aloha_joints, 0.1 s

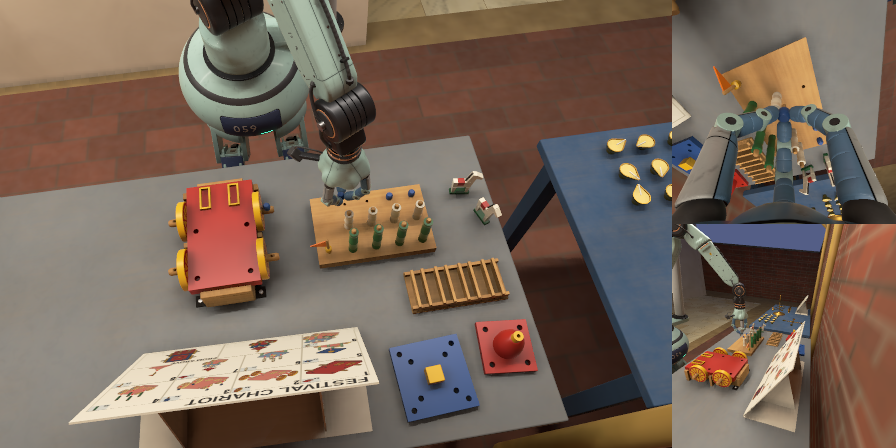R joints -25 17 118 -5 38 -100, 362 177 127, -1 0 -100, -63 78 1, 9, tips 0 -15 146, 13 8 146, -7 4 143. Torso joints 261. Base. Camera 854 90 968, -45 7 -89, 16 99 -1
[-0.436, 0.292, 2.059, -0.091, 0.660, -1.745, 0.06, 0.000, -0.015, 0.146, 0.013, 0.008, 0.146, -0.007, 0.004, 0.143, 0.261, 0.000, 0.000, 0.000]

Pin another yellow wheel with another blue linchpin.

[-0.289, 0.305, 2.025, -0.059, 0.674, -2.047, 0.00, 0.000, -0.007, 0.142, 0.004, -0.002, 0.141, -0.004, 0.002, 0.141, 0.261, 0.000, 0.000, 0.000]
